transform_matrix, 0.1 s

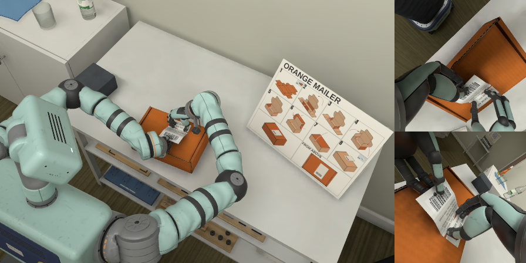R 568 -78 841, 0 0 -100, -3 100 0, 33, tips 13 17 105, 18 62 105, 3 62 105. L 498 -77 859, 93 3 -36, 36 5 93, 0, tips 14 -35 104, 18 -43 105, 4 -44 105. Base. Camera -95 -485 1989, 49 25 -84, 45 -89 0
right matrix: -1.000 -0.028 0.001 0.568 -0.028 1.000 0.003 -0.078 -0.001 0.003 -1.000 0.841; gripper: 0.033; thumb: 0.013 0.017 0.105; index: 0.018 0.062 0.105; middle: 0.003 0.062 0.105
left matrix: -0.047 0.358 0.933 0.498 0.998 0.052 0.030 -0.077 -0.037 0.932 -0.360 0.859; gripper: 0.000; thumb: 0.014 -0.035 0.104; index: 0.018 -0.043 0.105; middle: 0.004 -0.044 0.105
base: 0.000 0.000 0.000

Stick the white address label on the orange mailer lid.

right matrix: -1.000 -0.028 0.002 0.567 -0.028 1.000 0.002 -0.078 -0.002 0.002 -1.000 0.835; gripper: 0.032; thumb: 0.013 0.018 0.104
left matrix: -0.047 0.358 0.933 0.497 0.998 0.052 0.030 -0.077 -0.038 0.932 -0.360 0.859; thumb: 0.015 -0.046 0.099; index: 0.017 -0.035 0.101; middle: 0.004 -0.040 0.103
